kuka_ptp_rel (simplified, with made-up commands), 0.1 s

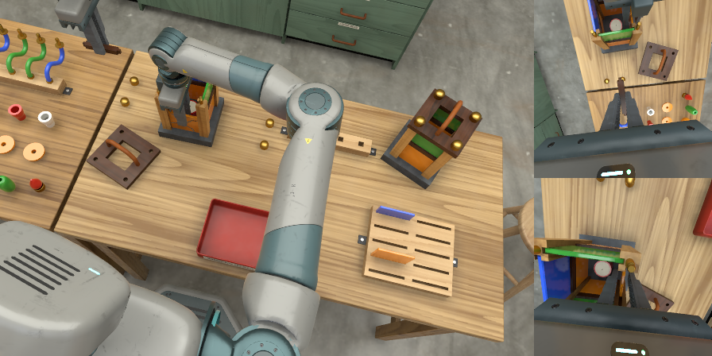R joints 92 5 -98 81 -87 82 -15, 615 77 98, 0 0 -100, -100 -2 0, 24. L joints 110 40 -104 87 105 -89 -43, 666 280 247, 0 0 -100, -100 -3 0, 13. Torso joints 699. Base. Camera 74 -196 1053, 41 2 -91, 22 -97 8

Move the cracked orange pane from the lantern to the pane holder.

R: PTP_REL {A1 -0.01, A2 0.03, A3 0.00, A4 0.01, A5 0.05, A6 0.10, A7 -0.02}
R: GRIP(0.0)
L: GRIP(0.0)
